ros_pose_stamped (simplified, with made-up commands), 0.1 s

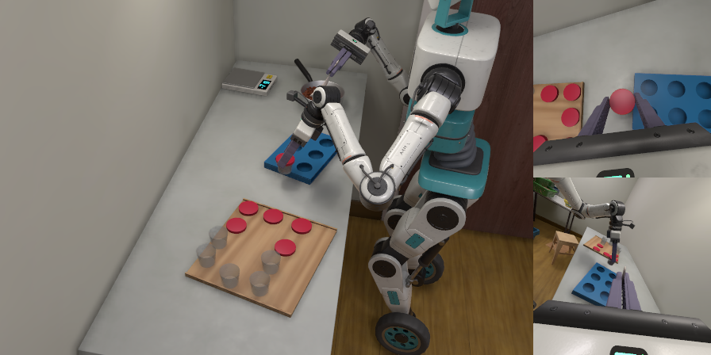R 415 -39 224, 18 95 -24, 91 -8 40, 3. L 444 315 99, 43 2 -90, 4 -100 -1, 58. Base. Camera 11 1566 1091, 29 -72 -63, -93 -37 1
right_pose: {position: {x: 0.4147, y: -0.0392, z: 0.2243}, orientation: {x: -0.488, y: -0.616, z: -0.548, w: 0.285}}
right_gripper: {position: 0.0034}
left_pose: {position: {x: 0.4444, y: 0.3146, z: 0.0989}, orientation: {x: -0.976, y: -0.018, z: -0.219, w: 0.007}}
left_gripper: {position: 0.0575}
base: {forward: 0.0000, left: 0.0000, turn_left: 0.000}

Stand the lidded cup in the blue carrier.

right_pose: {position: {x: 0.4147, y: -0.0392, z: 0.2244}, orientation: {x: -0.488, y: -0.616, z: -0.548, w: 0.285}}
right_gripper: {position: 0.0000}
left_pose: {position: {x: 0.4465, y: 0.2784, z: 0.1006}, orientation: {x: -0.974, y: 0.057, z: -0.217, w: -0.015}}
left_gripper: {position: 0.0554}
